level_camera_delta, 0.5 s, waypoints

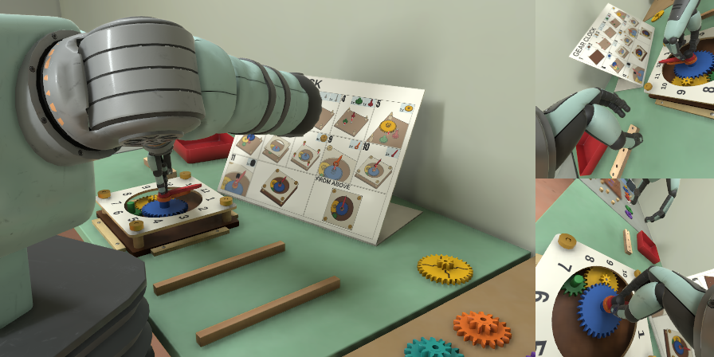R -220 384 978, 3 100 0, -2 0 100, 7, tips 13 25 104, 13 52 106, 6 37 55. L -324 309 1160, 1 100 0, -99 1 -11, 40, tips 13 -13 104, 20 -66 105, 5 -65 105. Base. Camera 461, -1 36 93, 100 2 0

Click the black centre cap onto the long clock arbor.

R500484500500500503508t500496500i500506500m500500504 L500500500500500500499t500500500i500500500m500500500 B500500500
